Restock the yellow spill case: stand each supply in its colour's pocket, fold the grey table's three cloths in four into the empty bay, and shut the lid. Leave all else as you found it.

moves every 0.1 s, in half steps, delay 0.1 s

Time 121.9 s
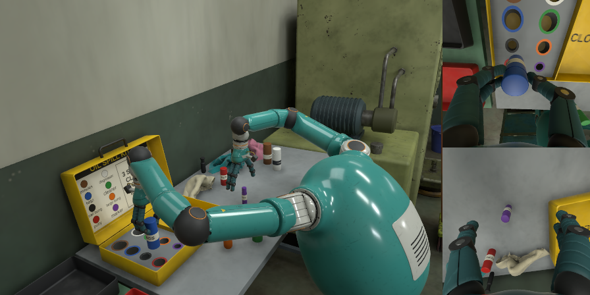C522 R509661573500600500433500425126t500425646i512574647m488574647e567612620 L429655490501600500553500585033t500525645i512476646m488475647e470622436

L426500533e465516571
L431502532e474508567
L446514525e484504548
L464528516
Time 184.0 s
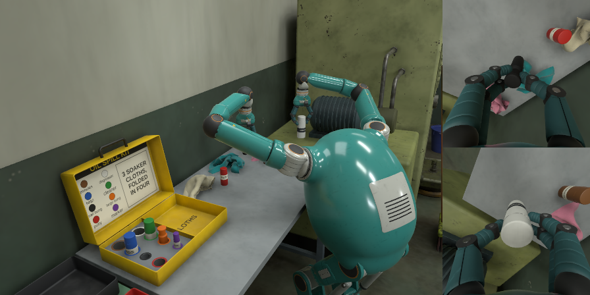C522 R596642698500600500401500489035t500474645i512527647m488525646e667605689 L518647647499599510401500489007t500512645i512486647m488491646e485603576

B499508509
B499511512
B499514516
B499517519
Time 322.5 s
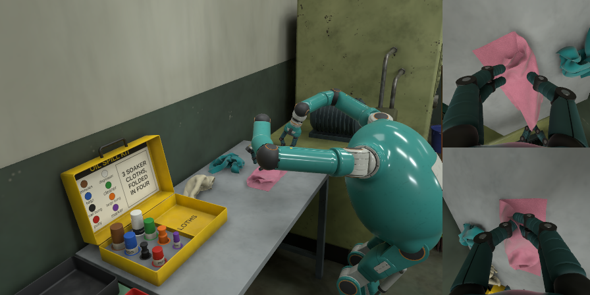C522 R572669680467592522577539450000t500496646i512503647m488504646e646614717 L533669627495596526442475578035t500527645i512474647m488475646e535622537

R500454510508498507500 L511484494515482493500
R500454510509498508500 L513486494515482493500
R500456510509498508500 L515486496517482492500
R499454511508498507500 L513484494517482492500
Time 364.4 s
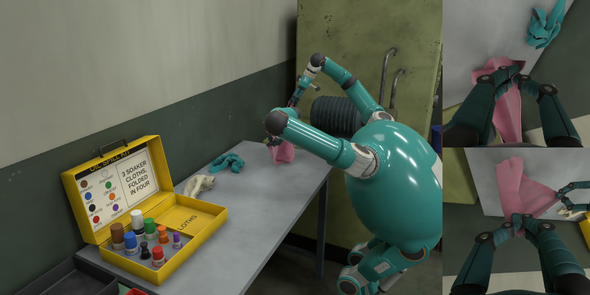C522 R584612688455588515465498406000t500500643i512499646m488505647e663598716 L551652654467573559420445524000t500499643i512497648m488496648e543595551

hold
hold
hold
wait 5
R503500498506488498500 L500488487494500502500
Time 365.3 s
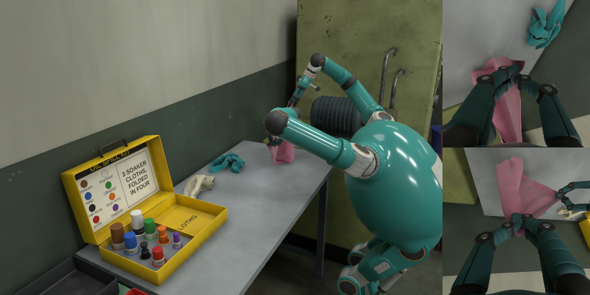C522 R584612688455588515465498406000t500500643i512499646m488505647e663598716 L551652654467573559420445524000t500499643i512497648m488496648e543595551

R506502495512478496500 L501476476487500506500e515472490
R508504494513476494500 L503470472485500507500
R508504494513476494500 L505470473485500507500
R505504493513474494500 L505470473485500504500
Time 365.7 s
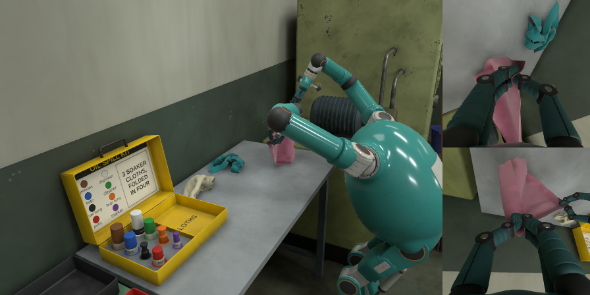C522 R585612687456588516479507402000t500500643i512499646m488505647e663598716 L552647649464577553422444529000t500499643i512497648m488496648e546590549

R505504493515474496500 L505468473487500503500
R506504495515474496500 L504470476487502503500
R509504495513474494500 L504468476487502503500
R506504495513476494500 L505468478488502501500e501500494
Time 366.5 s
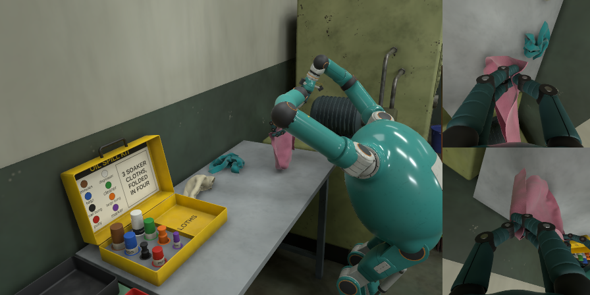C522 R588614685457588517518527405000t500500643i512499646m488505647e664598717 L553634638462584539425448540000t500499643i512496649m488496648e549586546

R503500498513474494500 L505464483492502499500e503496500
R503504498513474494500 L506466485492502499500e507492502
R503502498513476494500 L507466487492502499500e504494505
R503500498513476494500 L509464488492502499500e499500508
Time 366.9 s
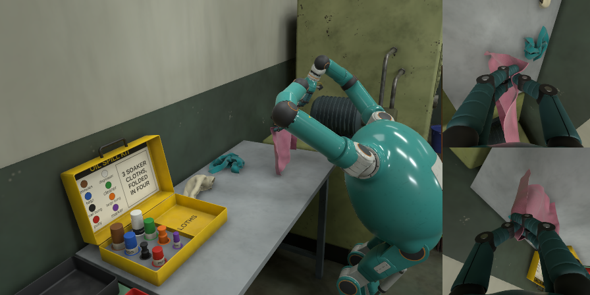C522 R588614684457588518536535414000t500500643i512499646m488505647e664598717 L555626635463587534425451544000t500499643i512496649m488496648e550585546

R503500498513474494500 L507464489493502498500e502496509
R502502499513476494500 L505464491494502499500
R502500499512478496500 L507466492494502499500
R502502499509484495500 L506476495
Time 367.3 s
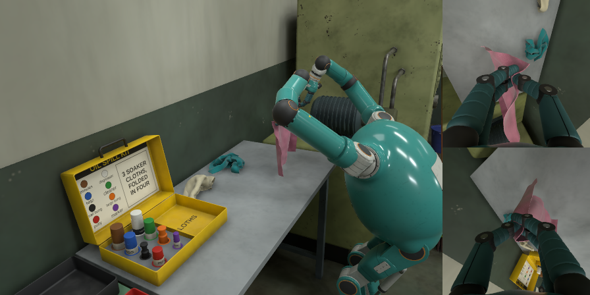C522 R589614684457588519553542426000t500500643i512499646m488505647e663598717 L556618632465588531425454548000t500499643i512496649m488496648e551584547

R500502500506490498500 L506484498
R500500500502494499500 L502492499
hold
hold
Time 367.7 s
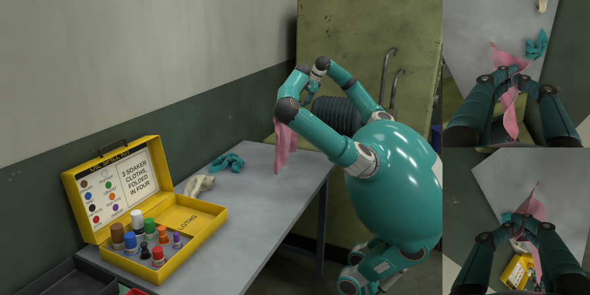C522 R589615684457588519559543431000t500500643i512499646m488505647e663599717 L557615632465589530425454548000t500499643i512496649m488496648e551583547

hold
hold
hold
hold
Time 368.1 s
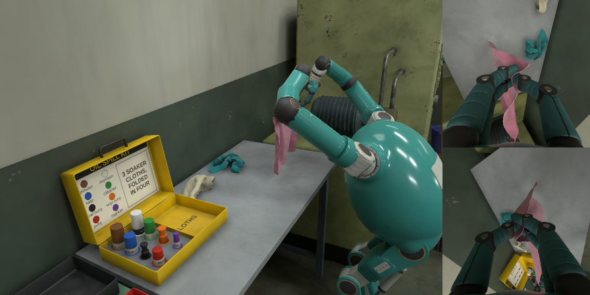C522 R589615684457588519558543431000t500500643i512499646m488505647e663599717 L557615632465589530425454548000t500499643i512496649m488496648e551583547

hold
hold
hold
hold
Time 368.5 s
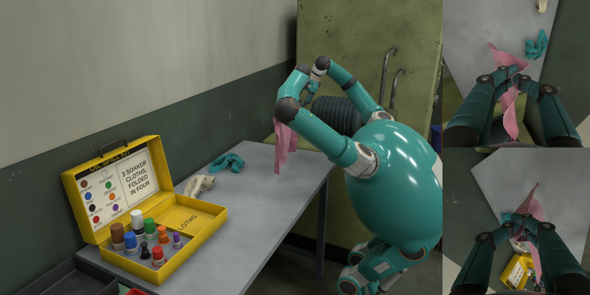C522 R589615684457588519558543431000t500500643i512499646m488505647e663599717 L557615632465589530425454548000t500499643i512496649m488496648e551583547

hold
hold
hold
hold
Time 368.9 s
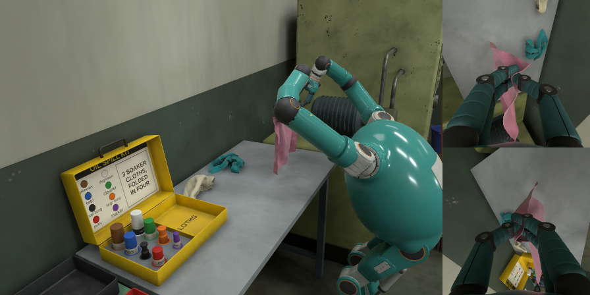C522 R589615684457588519558543431000t500500643i512499646m488505647e663599717 L557615632465589530425454548000t500499643i512496649m488496648e551583547

hold
hold
hold
hold
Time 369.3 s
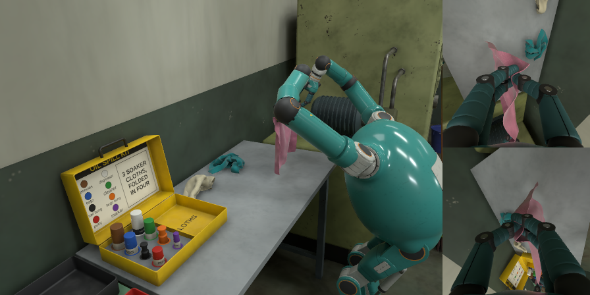C522 R589615684457588519558543431000t500500643i512499646m488505647e663599717 L557615632465589530425454548000t500499643i512496649m488496648e551583547

hold
B494499501
B480498503
B465497504
B453496506
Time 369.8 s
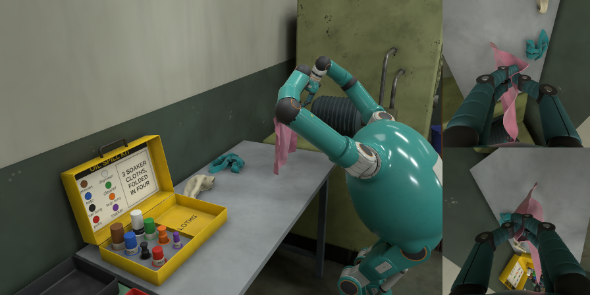C522 R592615682458589518559542431000t500500643i512499646m488505647e669599713 L560616630465589529425455548000t500499643i512496649m488496648e559583543

B447495507
B447495507
B453496506
B464497505
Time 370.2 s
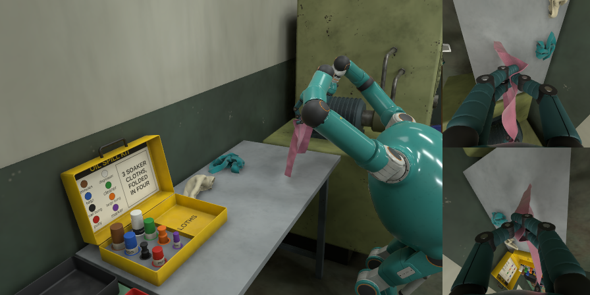C522 R612614668456588518560543433000t500500643i512499646m488505647e687599702 L582615616464589529424454546000t500499643i512496649m488496648e580583530

B479498503
hold
hold
hold
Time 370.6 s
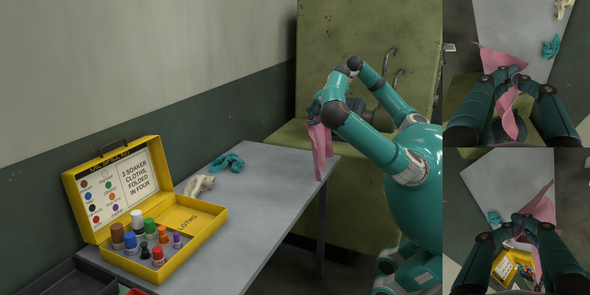C522 R619614664456588517561543433000t500500643i512499646m488505647e691599700 L588615611464589529424454546000t500499643i512496649m488496648e585583527

hold
hold
hold
hold
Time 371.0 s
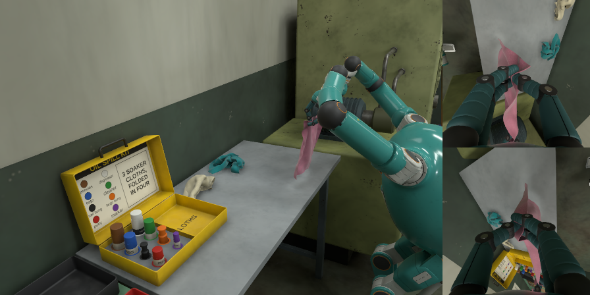C522 R618614664456588517561543433000t500500643i512499646m488505647e691599700 L588615611464589529424454546000t500499643i512496649m488496648e584583527

hold
hold
hold
hold
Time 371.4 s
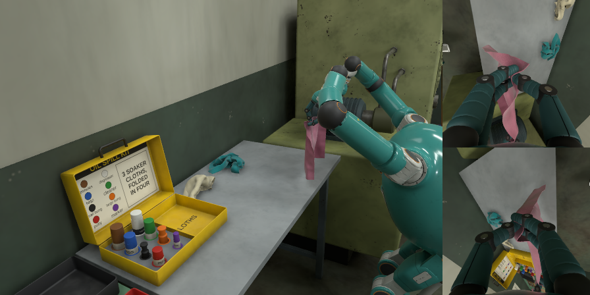C522 R618615664457588517561543433000t500500643i512499646m488505647e691599700 L588615611464589529424454546000t500499643i512496649m488496648e585583527

hold
hold
hold
hold
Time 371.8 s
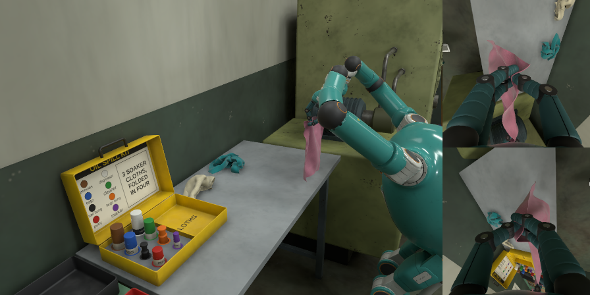C522 R618615664457588517561543433000t500500643i512499646m488505647e691599700 L588615612464589529424454546000t500499643i512496649m488496648e585583527

hold
hold
hold
hold
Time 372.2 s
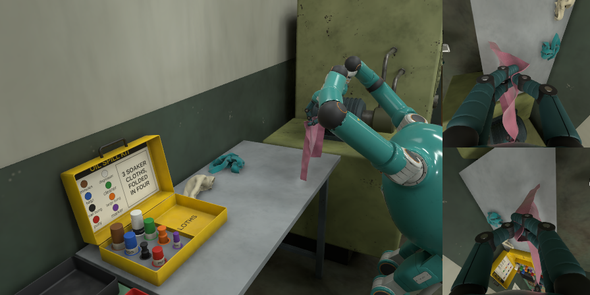C522 R618615664457588517561543433000t500500643i512499646m488505647e691599700 L588615612464589529424454546000t500499643i512496649m488496648e585583527

hold
hold
hold
hold
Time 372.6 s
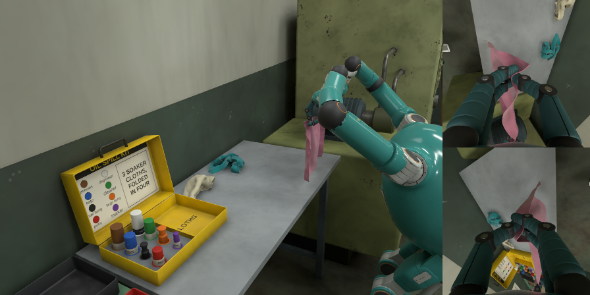C522 R618615664457588517561543433000t500500643i512499646m488505647e691599700 L588615611464589529424454546000t500499643i512496649m488496648e585583527

hold
hold
hold
hold
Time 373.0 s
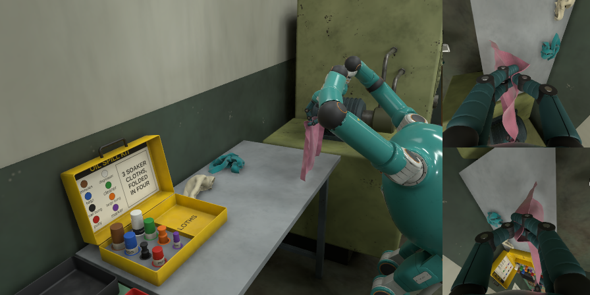C522 R618615664457588517561543433000t500500643i512499646m488505647e691599700 L588615611464589529424454546000t500499643i512496649m488496648e585583527

hold
hold
hold
hold
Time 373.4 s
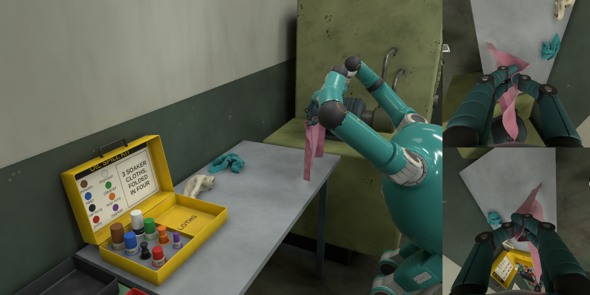C522 R618615664457588517561543433000t500500643i512499646m488505647e691599700 L588615611464589529424454546000t500499643i512496649m488496648e585583527

hold
hold
hold
hold
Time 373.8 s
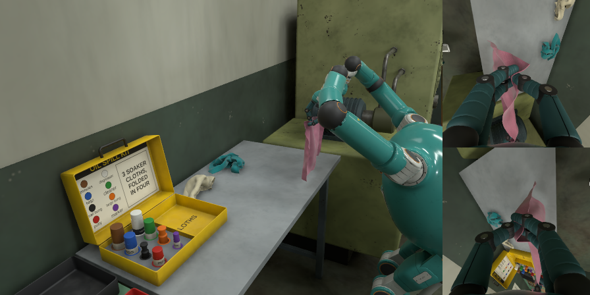C522 R618615664457588517561543433000t500500643i512499646m488505647e691599700 L588615611464589529424454546000t500499643i512496649m488496648e585583527

hold
hold
hold
hold
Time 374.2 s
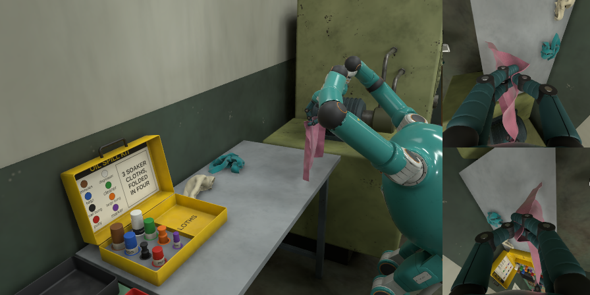C522 R618615664457588517561543433000t500500643i512499646m488505647e691599700 L588615611464589529424454546000t500499643i512496649m488496648e585583527

hold
hold
hold
hold
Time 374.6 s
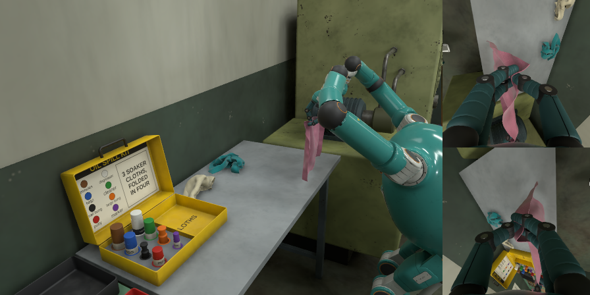C522 R618615664457588517561543433000t500500643i512499646m488505647e691599700 L588615611464589529424454546000t500499643i512496649m488496648e585583527

hold
hold
hold
hold
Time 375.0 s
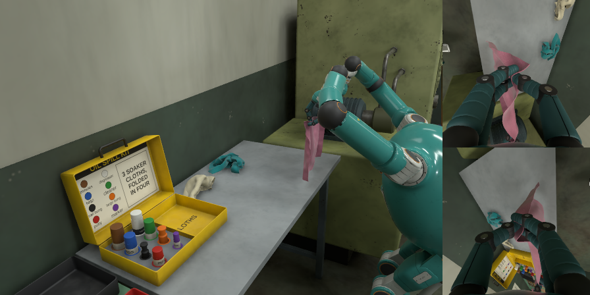C522 R618615664457588517561543433000t500500643i512499646m488505647e691599700 L588615611464589529424454546000t500499643i512496649m488496648e585583527

hold
hold
hold
hold
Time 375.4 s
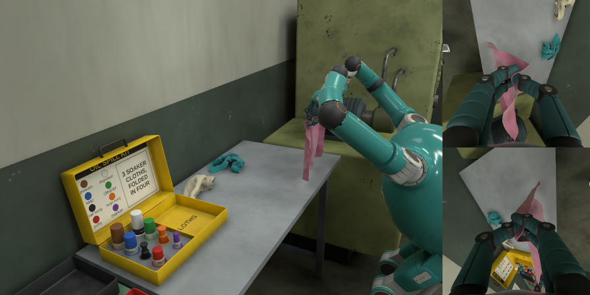C522 R618615664457588517561543433000t500500643i512499646m488505647e691599700 L588615611464589529424454546000t500499643i512496649m488496648e585583527

hold
hold
hold
hold
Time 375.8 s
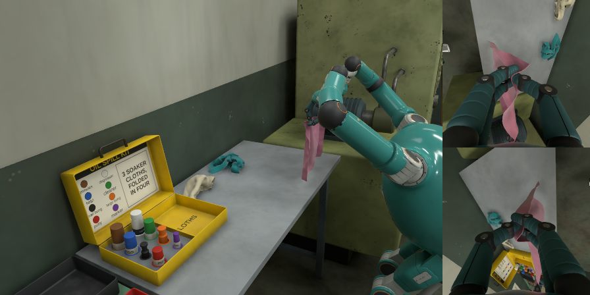C522 R618615664457588517561543433000t500500643i512499646m488505647e691599700 L588615611464589529424454546000t500499643i512496649m488496648e585583527

hold
hold
hold
hold
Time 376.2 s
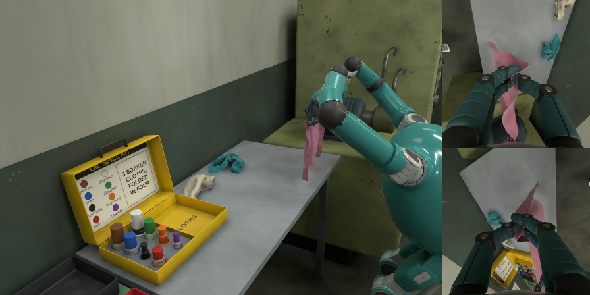C522 R618615664457588517561543433000t500500643i512499646m488505647e691599700 L588615611464589529424454546000t500499643i512496649m488496648e585583527

hold
hold
R502500499498502501500 L495500504498504501500
R502500496498506501500 L488500507497506502500
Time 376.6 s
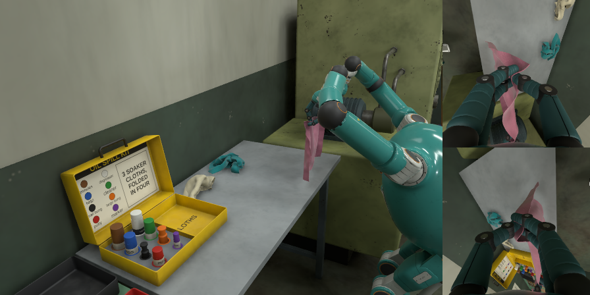C522 R618615664456588517560543432000t500500643i512499646m488505647e691599700 L587615612464589529425454547000t500499643i512496649m488496648e584583527

R503502495496512501500 L477500513494512505500
R503502495492518503500 L469502519491518507500
R504502492491520505500 L465502523491520507500
R505502491491522505500 L463500524492520509500
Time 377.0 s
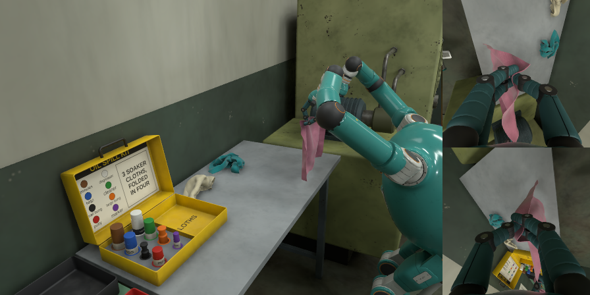C522 R619615663457588518552541425000t500500643i512499646m488505647e691598700 L582615615463589528431454556000t500499643i512496649m488496648e583584530

R505502491491522502500 L464500526490522510500i500529481
R507502492491522502500 L465500527489522509500
R505502491491522505500 L471502531489522509500
R505502491491522505500 L472502532490522510500
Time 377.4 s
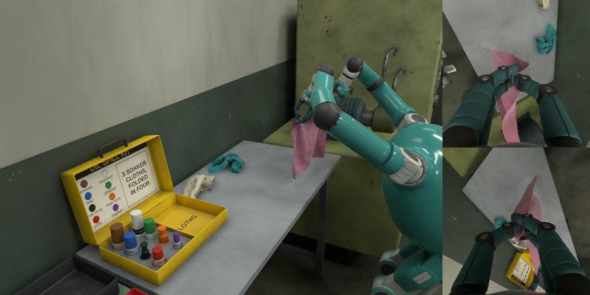C522 R620615661458588519537537415000t500500643i512499646m488505647e690597699 L574615621462589527445455570000t500499643i512496649m488496648e582586536

R505500491490522503500 L473502534490520510500m500528483
R505500491490522503500 L473500534490520510500
R504502492491522505500 L477502536492522509500
R504502492491522505500 L480502539491522507500
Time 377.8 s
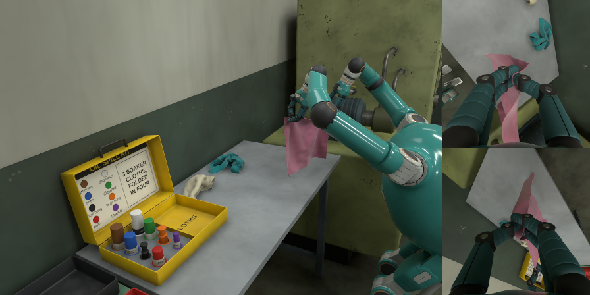C522 R621616659458589520522531407000t500500643i512499645m488505647e690596698 L568615628460588527460457581000t500499642i512497648m488496648e582587543

R505502491492522503500 L483502539489520509500
R507502492492522503500 L484502541490522510500
R507502492491522505500e503490495 L487502541490522510500
R507502492490522503500 L489500541490520510500
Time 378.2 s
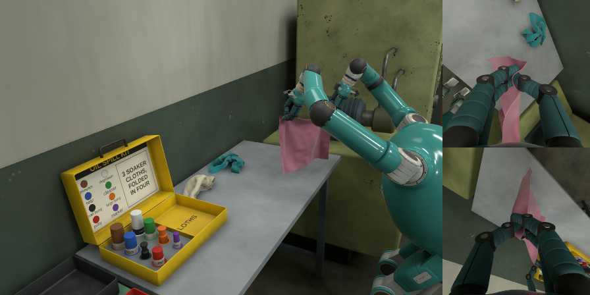C522 R622616657459589521505526403000t500500643i512499645m488505647e690595698 L564616637459587526477462590000t500499642i512497648m488496648e584588552

R507500492490522503500 L491500543490522510500
R504502492491522505500 L494502543492522509500
R504502492491522505500 L498502545491522507500
R505502491492520503500 L499500544489520509500
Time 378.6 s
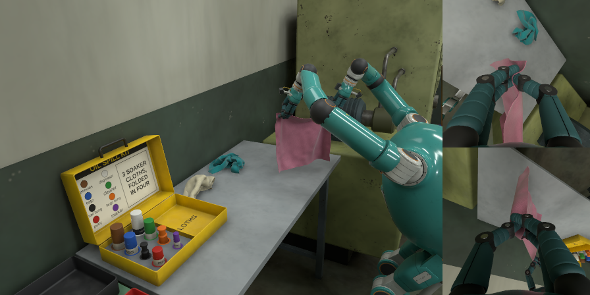C522 R623617655460589522488518402000t500501643i512499645m488505647e689594697 L563616647458587527494468595000t500499642i512497648m488496648e587589562

R505502491492520503500 L500500546490520510500t500475482
R505502491490522503500 L503502546490522510500
R505500491490522503500 L508502545490522510500
R507500492491522505500 L510502545492522509500
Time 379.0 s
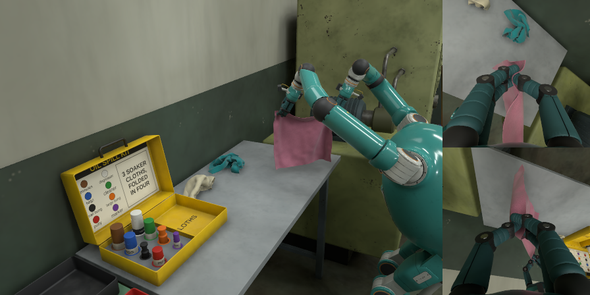C522 R625617653461589522472511405000t500501643i512498645m488505647e689593696 L563617657457586526512476596000t500498642i512497648m488496648e593591572

R507502492491522505500 L512500544492522509500
R505502491491522505500 L513500546490522510500
R505502491492522503500 L518502545490520510500
R504502492491522502500 L520502545489520509500
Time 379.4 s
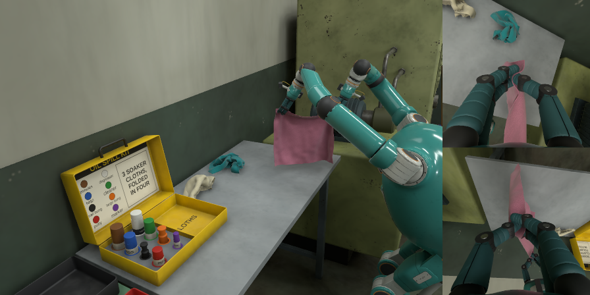C522 R626617651462590523456504410000t500501643i512498645m488505647e688591695 L566617667455585527529485594000t500498642i512497648m488496648e600592582

R504502492490522503500 L522502544489522509500
R507502492491522505500e506490495 L526502543492522509500
R507502492492520503500 L527500540492520509500
R504500492492518503500 L524500537491520507500
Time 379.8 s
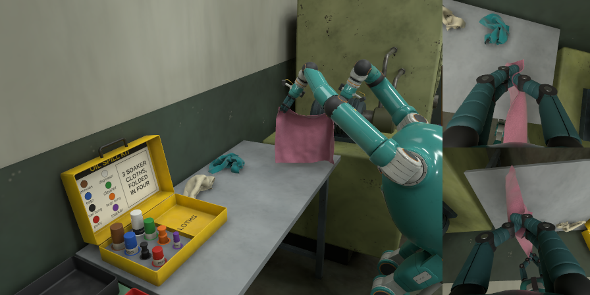C522 R627618650463590523442497419000t500501643i512498645m488505647e689590694 L571618677454584528544494589000t500498642i512497648m488496648e612595593

R503500495494514502500i500479487 L518502529492514506500
R502500496496510501500 L514502517497508505500e565524538
Le531512516
R499500498
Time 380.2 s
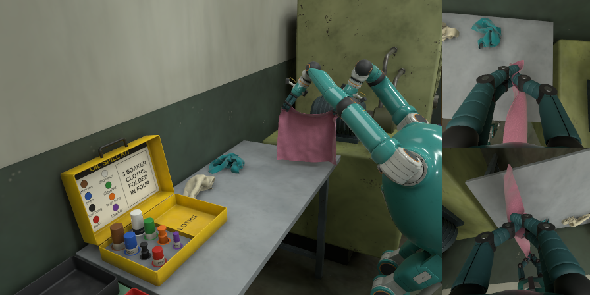C522 R628618649464591522435493425000t500501643i512498645m488505647e688590694 L575618682454584529553500585000t500498642i512497648m488496648e625600601

hold
L498502501500502500500
hold
hold
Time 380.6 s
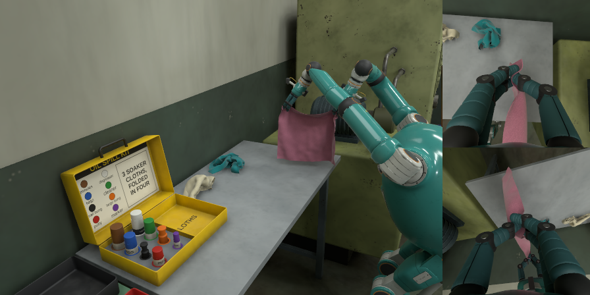C522 R628618649464591522435493424000t500501643i512498645m488505647e688589694 L574618682454584529553500585000t500498642i512497648m488496648e625600601

hold
hold
hold
hold
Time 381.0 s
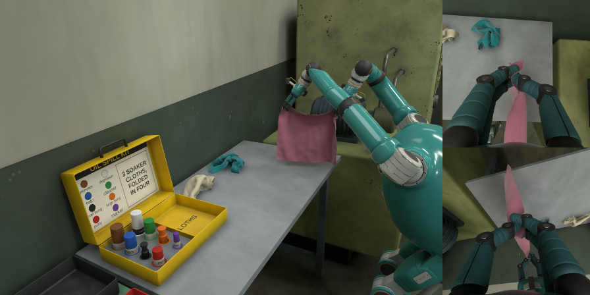C522 R628618649464591522435493424000t500501643i512498645m488505647e688589694 L574618682454584529553500585000t500499642i512497648m488496648e625600601

hold
hold
hold
hold
